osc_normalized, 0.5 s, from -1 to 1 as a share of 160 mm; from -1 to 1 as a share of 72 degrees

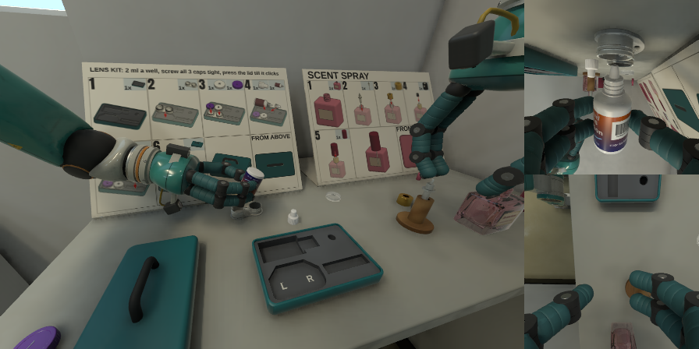R 313 -289 131, -1 0 -100, 100 6 -1, 32, tips 0 -25 145, 12 24 147, -12 24 147. L 464 -63 66, -13 -95 -27, 99 -14 0, 26, tips 0 22 145, 12 -21 146, -12 -21 146. Base. Head -14 26. Camera 194 -23 216, 87 -22 -44, -25 -97 0

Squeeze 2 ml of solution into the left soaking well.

[0.000, 0.000, 0.000, 0.000, 0.000, 0.000, 0.49, 0.000, 0.000, 0.000, 0.000, 0.000, 0.000, 0.000, 0.000, 0.000, 0.000, 0.000, 0.000, 0.000, 0.000, 0.000, 0.82, 0.000, 0.000, 0.000, 0.000, 0.000, 0.000, 0.000, 0.000, 0.000, 0.000, 0.000, 0.000, 0.000, 0.000]
